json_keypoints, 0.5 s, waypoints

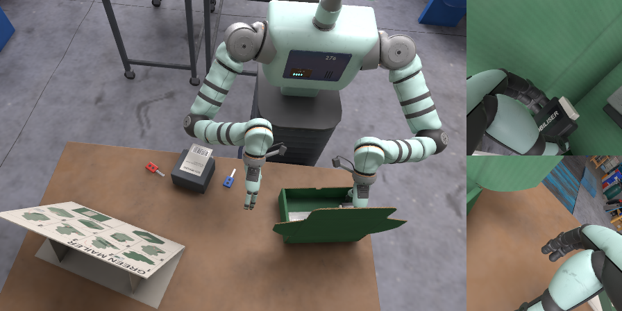R 466 -178 137, 0 1 -100, 99 -14 0, 74, tips 12 -4 105, 18 82 106, 3 82 105. L 486 127 114, -1 0 -100, -100 -9 1, 37, tips 13 -15 104, 17 -64 105, 4 -65 105. Base. Camera 867 -257 1023, -52 1 -86, -5 100 4
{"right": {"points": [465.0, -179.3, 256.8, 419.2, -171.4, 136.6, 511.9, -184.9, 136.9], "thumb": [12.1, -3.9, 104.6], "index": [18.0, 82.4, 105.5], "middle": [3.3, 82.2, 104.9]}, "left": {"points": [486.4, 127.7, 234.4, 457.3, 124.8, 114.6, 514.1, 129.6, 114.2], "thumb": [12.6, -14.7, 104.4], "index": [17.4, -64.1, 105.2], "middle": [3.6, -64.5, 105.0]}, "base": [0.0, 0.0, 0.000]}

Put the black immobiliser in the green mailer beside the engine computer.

{"right": {"points": [405.2, -375.6, 256.9, 361.9, -357.9, 136.9, 448.5, -393.7, 137.0], "thumb": [12.2, -4.8, 104.6]}, "left": {"points": [485.4, 126.8, 234.2, 464.9, 125.1, 114.1, 507.0, 128.9, 114.3], "thumb": [13.9, -31.8, 101.3], "index": [17.8, -53.3, 103.3], "middle": [3.7, -58.0, 103.4]}}
